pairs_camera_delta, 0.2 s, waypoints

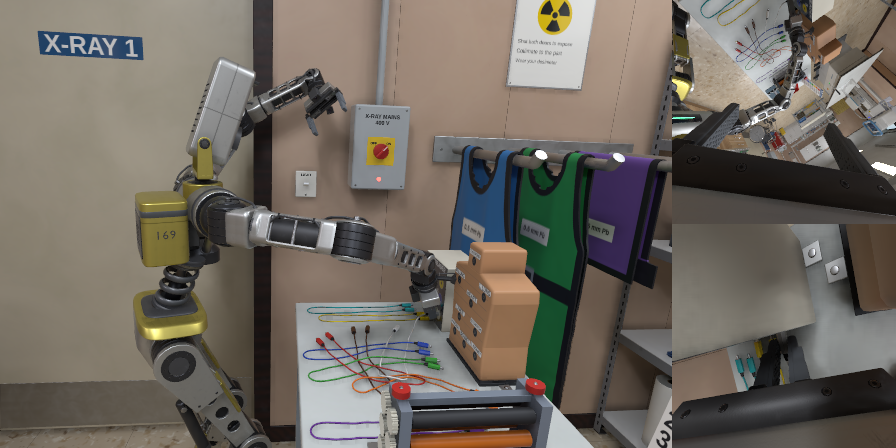R 273 251 1227, 27 74 62, 8 62 -78, 11. L -22 -324 1334, 25 78 -57, 75 -53 -39, 110. Base. Camera 1385, 4 -97 -23

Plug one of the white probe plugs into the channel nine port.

R: position x=-3 y=+0 z=+0 rotation rx=+0.0 ry=-0.1 rz=+0.0 grip=-11 | L: position x=+0 y=+0 z=+0 rotation rx=+0.2 ry=+0.1 rz=+0.0 | base forward=+0 left=+0 turn_left=+0.0
